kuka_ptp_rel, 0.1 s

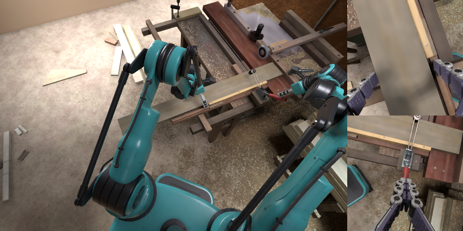R joints 15 51 130 17 79 -62, 703 -277 994, 25 24 -94, 71 -71 1, 0. L joints -2 62 154 16 80 -51, 632 86 855, 16 -28 -95, -79 -62 5, 116. Torso joints 279. Camera 37 24 1766, 42 17 -89, 37 -93 0

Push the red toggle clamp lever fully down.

R: PTP_REL {A1 0.41, A2 0.71, A3 1.28, A4 0.07, A5 0.12, A6 -0.40}
R: GRIP(0.5)
